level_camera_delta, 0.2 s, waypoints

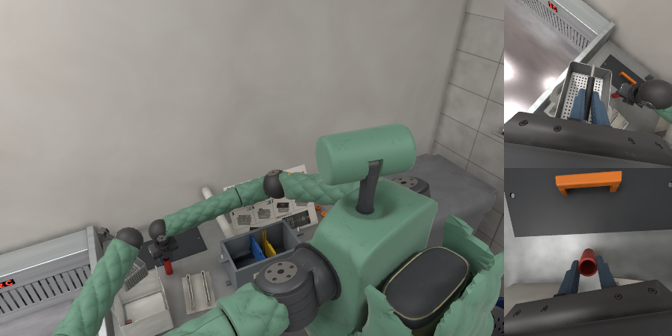R -443 1226 1122, -8 99 15, 83 -1 55, 30. L -511 958 895, -45 78 43, 64 -5 77, 12. Base. Camera 1304, -3 56 83, 100 6 0

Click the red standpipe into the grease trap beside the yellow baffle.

R502484500500501500470 L500499500500500500488 B500500500
